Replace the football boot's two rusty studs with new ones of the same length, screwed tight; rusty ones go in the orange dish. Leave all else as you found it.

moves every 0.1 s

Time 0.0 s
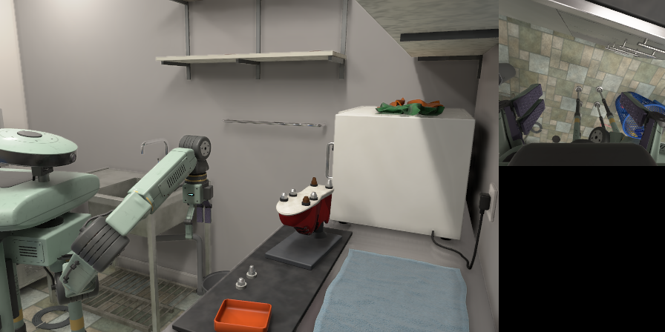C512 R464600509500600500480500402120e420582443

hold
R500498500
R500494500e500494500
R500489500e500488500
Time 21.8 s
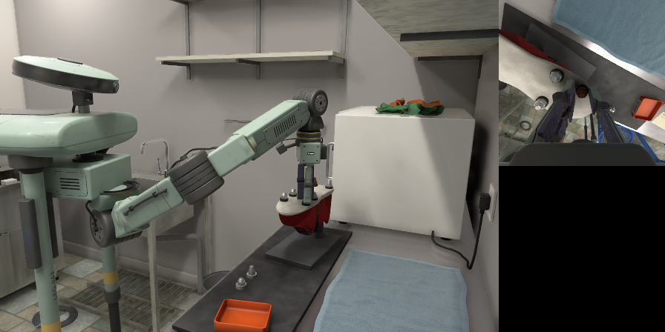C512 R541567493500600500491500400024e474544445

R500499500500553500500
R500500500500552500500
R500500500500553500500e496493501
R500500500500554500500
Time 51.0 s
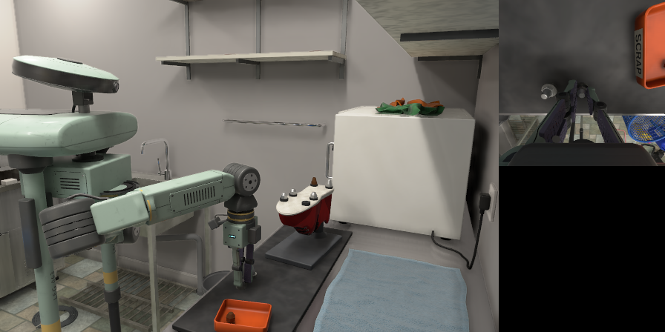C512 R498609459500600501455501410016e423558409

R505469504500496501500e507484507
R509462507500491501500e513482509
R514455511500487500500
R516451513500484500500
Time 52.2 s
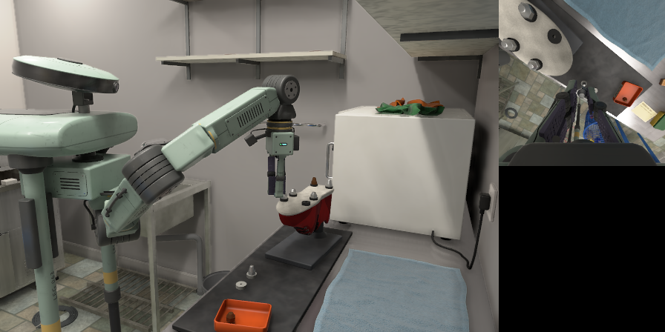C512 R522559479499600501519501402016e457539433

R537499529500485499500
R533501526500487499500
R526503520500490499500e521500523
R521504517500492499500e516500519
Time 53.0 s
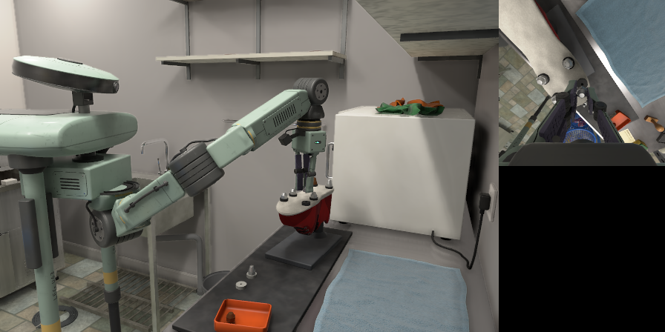C512 R540560493499600500544501410016e474541449

hold
hold
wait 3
R500505500
R501511500
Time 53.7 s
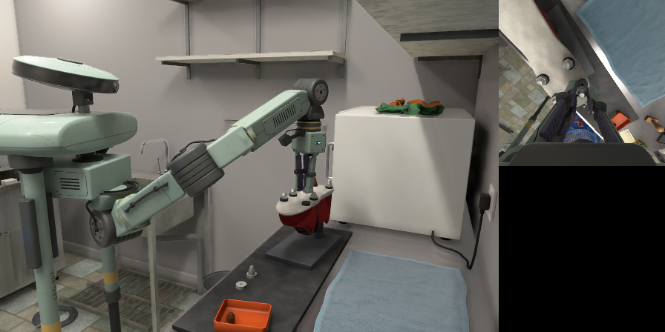C512 R540561493499600500544500410016e474541448

R501513499
R500512500
R500509500500500499500
R500506500
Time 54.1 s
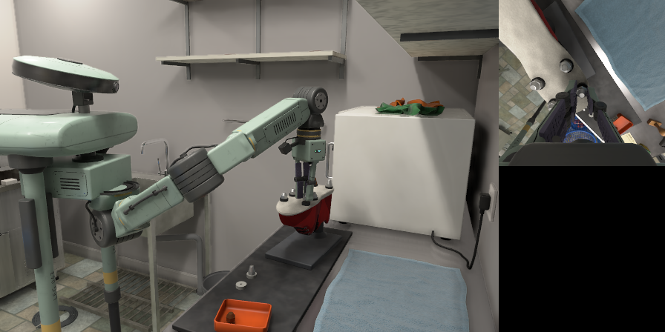C512 R541566493500600500544500410016e474543446

R500503500
hold
hold
R500501500500506500500
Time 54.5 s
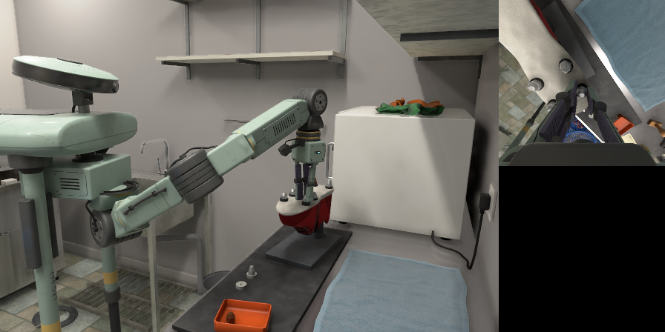C512 R541567493500600500544500410016e474544445

R500501500500512500500
R500501500500520500500
R500501500500527500500
R500501500500536500500
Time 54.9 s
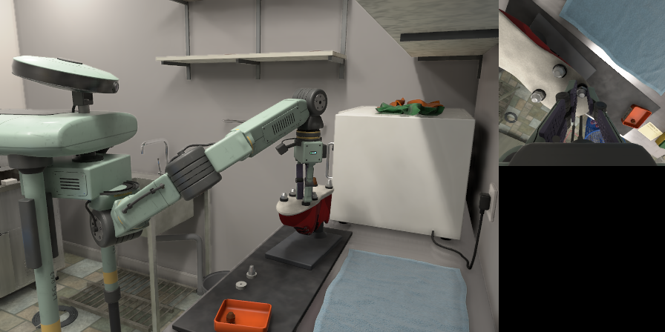C512 R541567493500600500512500401016e473542446

R500501499500543500500
R500501499500548500500e497495500
R500501499500553500500
R500501499500555500500e501501499
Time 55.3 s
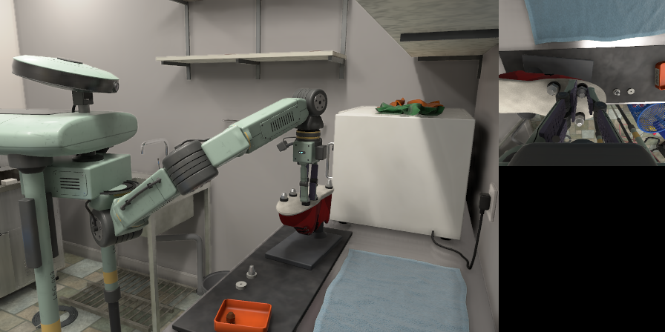C512 R541567493500600500444500417016e471539446

R500501499500555500500
R500501499500555500500e501501500
R500501499500555500500e500501500
R500501499500554500500e501503499
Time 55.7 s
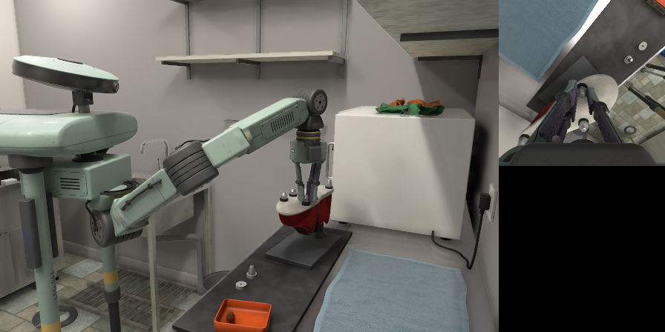C512 R541567493500600500401500483016e471539446

R499501499500555500500e500501499
R499501499500554500500
R499501499500554500500e500500499
R499501499500556500500e501502498
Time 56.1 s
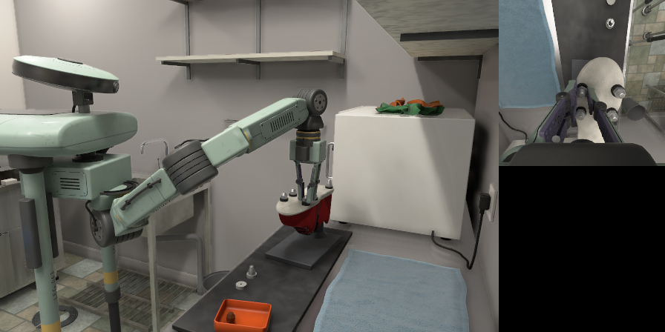C512 R541567493500600500419500559016e471539446

R499501499500554501500e502503499
R499501499500554501500
R499501500500555500500e500501499
R499501500500556500500
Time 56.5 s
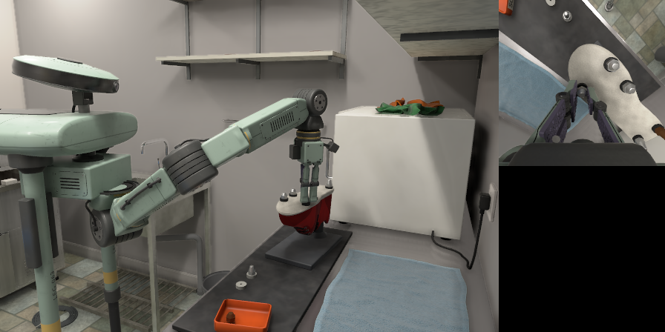C512 R541567493501600500485500599016e471539446

R499501500500554501500e502503500
R499501500500555501500e501501500
R499501500500555500500e503505499
R499501500500554500500
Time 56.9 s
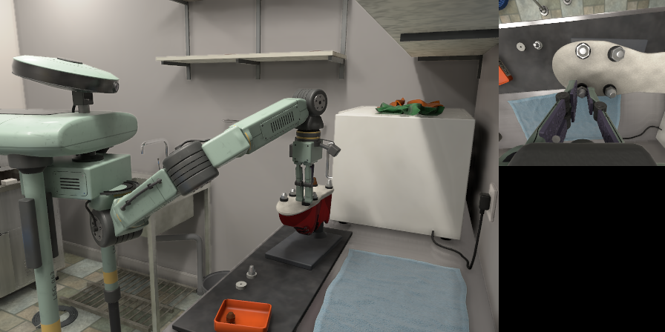C512 R541567493501600500561500580016e471539446

R499501500500555501500e501501500
R499501500500554500500e501501499
R500501500500554500500e502503499
R500501500501555500500e501501500
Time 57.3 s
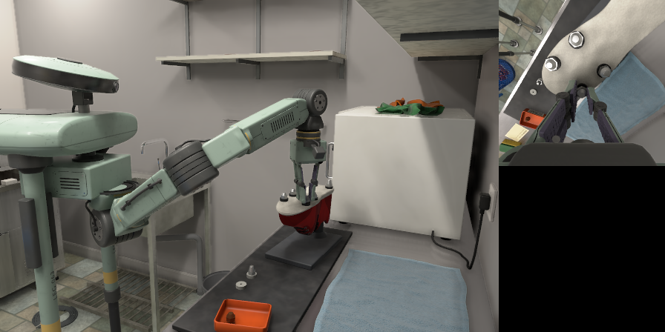C512 R541567493500600500599500512016e471539446

R500501500501554500500
R500501500500549500500
R500501500500544500500e496494501
R500501500500532500500
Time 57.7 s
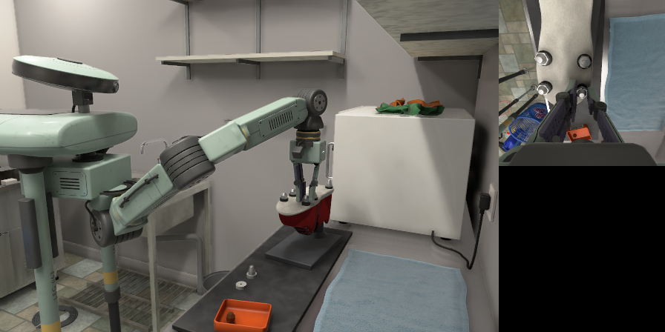C512 R541567493500600500585500447016e469537447

R500501500500521500500e501501500
R500501500500511500500
hold
R500501500500501500500
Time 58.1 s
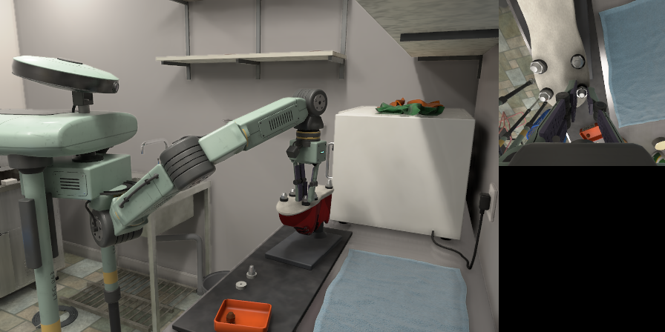C512 R541567493500600500576500436016e469537447

hold
hold
R500501500500499500510
R500501500500499500507
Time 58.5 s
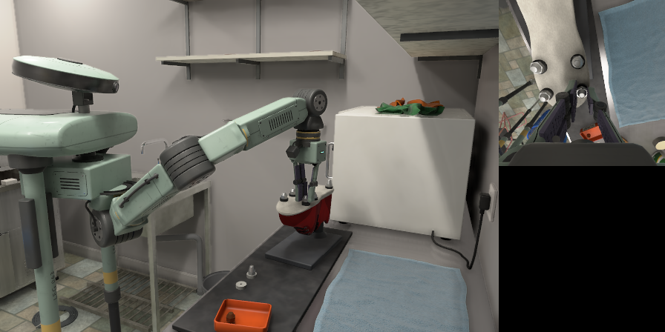C512 R541567493500600500576500435018e469537447

hold
hold
hold
hold
R501500500500485500500
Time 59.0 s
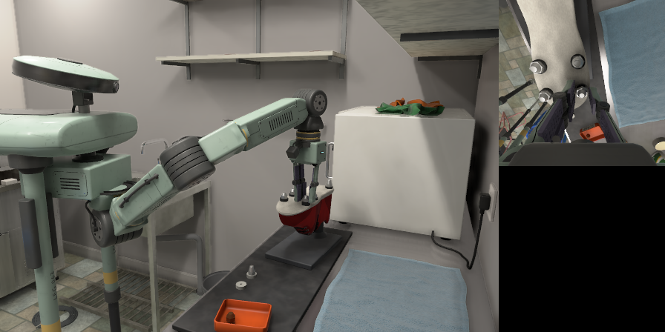C512 R541568493500600500577500437023e469537447

R500500500500468500500
R500500500500454501500
R500500500500447500500
R500500500500443500500
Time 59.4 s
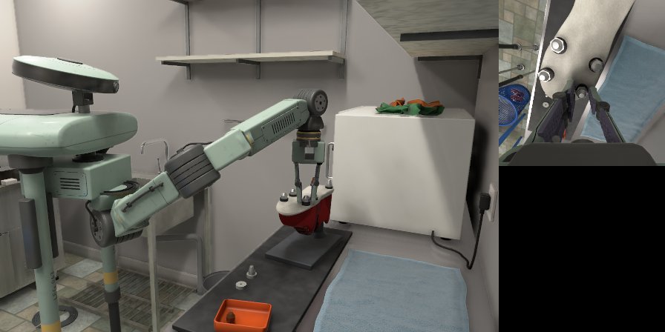C512 R541567493500600500600500500023e472541446

R500500500500443500500
R500500500500444500500
R500500501500444500500
R500500500500442500500
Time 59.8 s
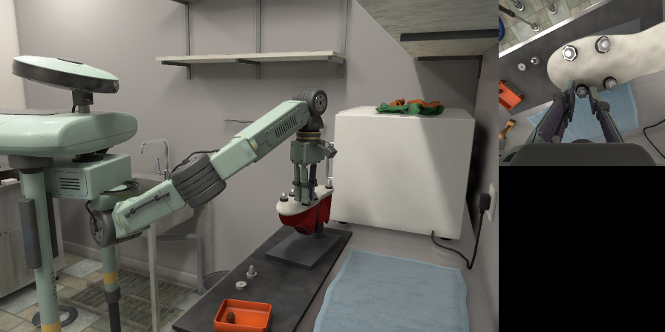C512 R541567493500600500575500566023e475546445

R500500500500443500500e504505500
R500500500500443500500e500500500
R500500500500444500500e500499500
R500500500500443500500e500500500
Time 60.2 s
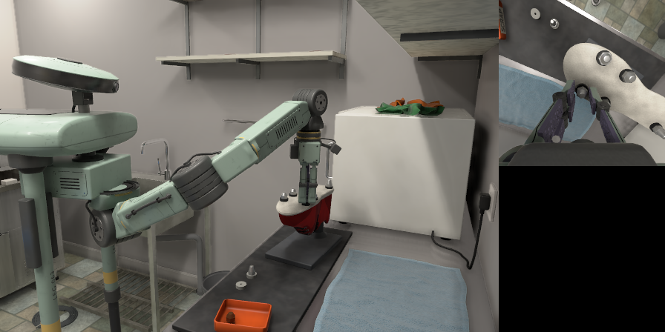C512 R541567493500600500502500600023e476547445

R500500500500443500500e500500500
R500500500500442500500e500500500
R500500500500444500500e500500500
R500501500500443500500e500500500
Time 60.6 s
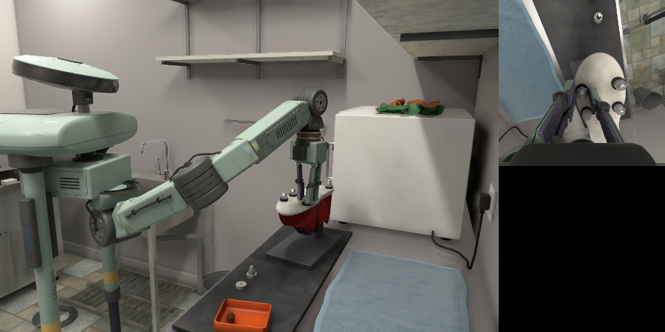C512 R541567493500600500421500561023e476547445

R500501500500443500500e500500500
R500500500500443500500e500500500
R500499500500444500500e500500500
R500500500500442500500e500500500
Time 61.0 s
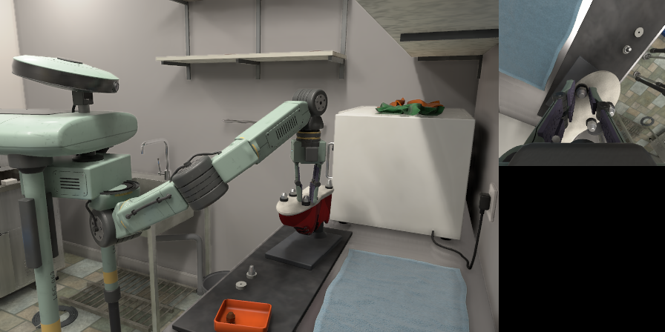C512 R541567493500600500401500483023e476547445

R500500500500443500500e500500500
R500500500500443500500e500500500
R500500500500445500500e500500500
R500500500500450500500e500500500
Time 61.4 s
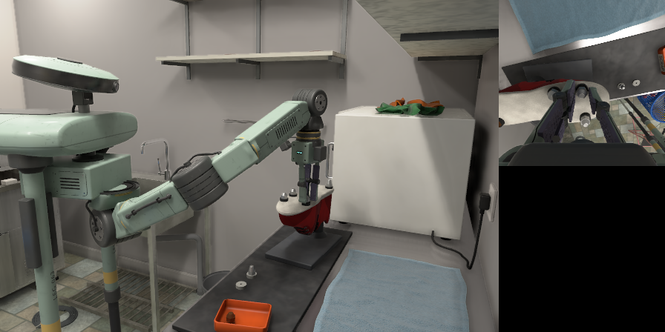C512 R541567493500600500437500422023e476547445

R500500500500458500500e500500500
R500500500500469500500
R500500500500480500488
Re499498500
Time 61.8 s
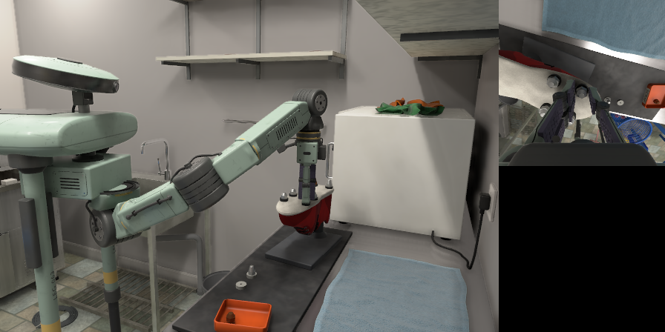C512 R541567493500600500481500402021e476548445

R500500500500500500500
R499500500500507500500
R499500500500513500500
R499500500500523500500
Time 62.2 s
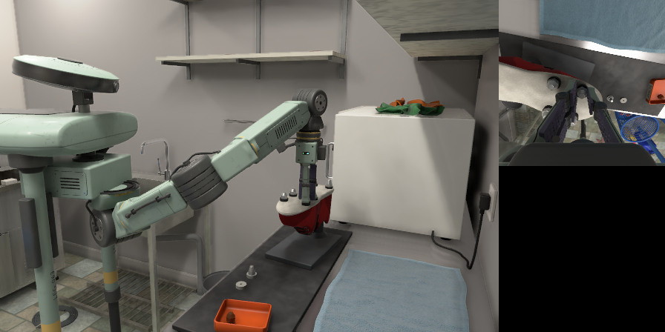C512 R541567493500600500468500405017e476547445

R499500500500533500494
R499500500500543500500
R499500500500552500500
R499500500500556500500
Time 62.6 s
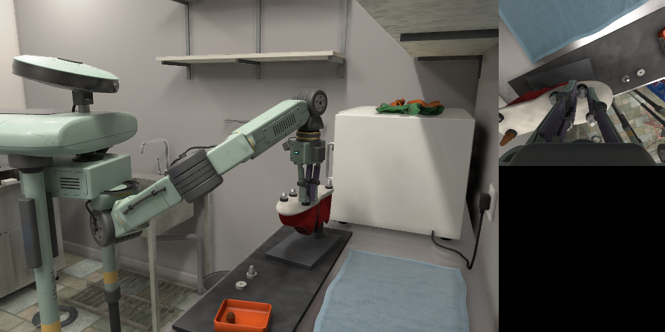C512 R541567493500600500417500444017e473543445

R499500500500556500500
R499500500500556500500e495492502
R500500500500556500500e497496501
R500500500500555500500e500500500
